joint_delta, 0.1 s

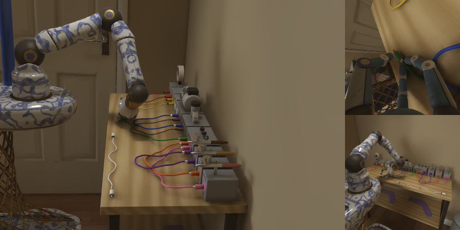R joints -16 61 -37 108 -108 -87 -174, 431 96 18, -23 74 -64, 17 -61 -77, 24, tips 0 -32 146, 12 7 147, -12 8 147. Torso joints 532. Base. Camera 420 -1585 660, 13 93 -35, 99 -11 6

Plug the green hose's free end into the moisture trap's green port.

R490489500509500505507516t500500500i509515505m497508503 B500500500
